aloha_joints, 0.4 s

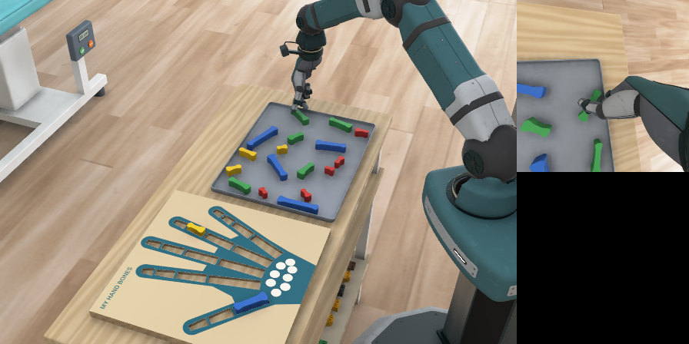R joints 74 51 73 56 12, 240 -543 37, -5 60 -80, 6 -79 -60, 0, tips 55 41 118, 21 45 120, 5 41 64. Torso joints 530. Base. Camera 727 819 1001, -19 -75 -64, -97 25 0
[1.289, 0.887, 1.276, 0.981, 0.203, 0.00, 0.055, 0.041, 0.118, 0.021, 0.045, 0.120, 0.005, 0.041, 0.064, 0.530, 0.000, 0.000, 0.000]

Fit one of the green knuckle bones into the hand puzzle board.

[1.288, 0.915, 1.280, 0.949, 0.203, 0.00, 0.055, 0.040, 0.118, 0.020, 0.045, 0.120, 0.005, 0.040, 0.065, 0.530, 0.000, 0.000, 0.000]
